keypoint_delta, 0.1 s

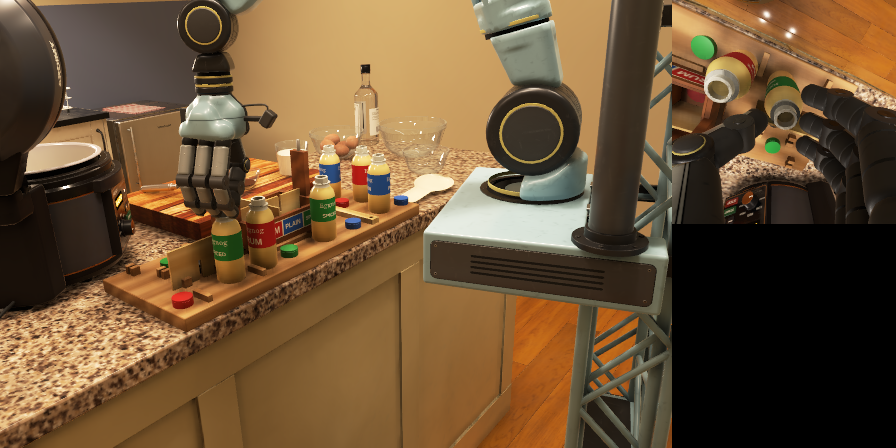R -203 301 959, -2 100 -5, -34 -5 -94, 32, tips 0 -29 176, 30 25 178, 0 26 178, -30 25 178. Camera 470, -2 34 94, 100 5 0

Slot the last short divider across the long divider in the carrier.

R498481500504500488488500510t500508498i500497499m500496499r500497499
